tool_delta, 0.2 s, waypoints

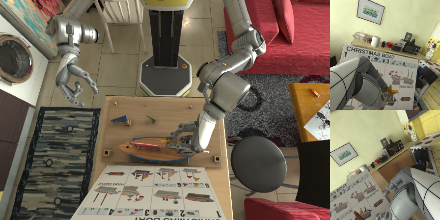R -257 524 231, 67 44 -59, -66 0 -75, 29, tips 14 20 134, 16 82 135, 7 47 80, -11 43 71. L 19 528 81, -79 61 -7, -8 2 100, 0, tips 17 -41 133, 18 -56 136, 7 -48 68, -11 -47 60. Base. Camera 1767, 0 94 33, 100 0 0

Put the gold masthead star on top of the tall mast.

R500501501500500500499t500500500m500500500r500501499 L498502500500499499501t505463480i509541475m500500500r500500500 B500500500
